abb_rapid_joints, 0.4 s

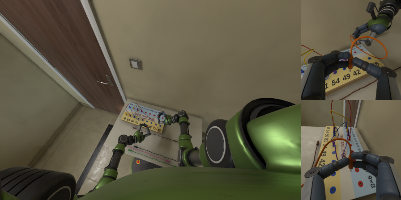R joints 25 -6 78 55 -100 -20, 455 -168 135, 65 62 -44, 75 -63 22, 4, tips 0 -12 128, 12 10 130, -12 10 130. L joints -19 -20 86 78 -63 -22, 374 -51 163, 67 -71 -22, -74 -60 -30, 4, tips 0 11 128, 12 -9 131, -12 -11 130. Torso joints 788. Base. Camera 99 -16 1020, 52 -12 -84, -22 -98 0
T_ROB_R: MoveAbsJ [24.6,-6.2,78.0,54.7,-100.4,-20.1], vmax, fine, tool0;
T_ROB_R: g_MoveTo 4.4;
T_ROB_R: Set_thumb [0.0,-11.5,127.5];
T_ROB_R: Set_index [11.5,9.6,129.7];
T_ROB_R: Set_middle [-11.5,10.4,130.3];
T_ROB_L: MoveAbsJ [-19.5,-19.5,86.0,77.8,-62.7,-22.0], vmax, fine, tool0;
T_ROB_L: g_MoveTo 4.2;
T_ROB_L: Set_thumb [0.0,10.9,127.6];
T_ROB_L: Set_index [11.5,-9.4,130.5];
T_ROB_L: Set_middle [-11.5,-11.2,130.5];
Set_torso [787.8];
Set_base [0.0,0.0,0.0];

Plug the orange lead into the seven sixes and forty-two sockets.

T_ROB_R: MoveAbsJ [16.5,-0.6,69.8,76.9,-96.8,-22.8], vmax, fine, tool0;
T_ROB_R: g_MoveTo 0.0;
T_ROB_R: Set_thumb [0.0,-4.4,123.5];
T_ROB_R: Set_index [11.5,4.1,126.8];
T_ROB_R: Set_middle [-11.5,4.1,127.4];
T_ROB_L: MoveAbsJ [-36.5,-21.0,85.1,116.0,-40.0,-40.0], vmax, fine, tool0;
T_ROB_L: g_MoveTo 0.0;
T_ROB_L: Set_thumb [0.0,3.7,123.8];
T_ROB_L: Set_index [11.5,-3.4,126.8];
T_ROB_L: Set_middle [-11.5,-4.9,126.8];
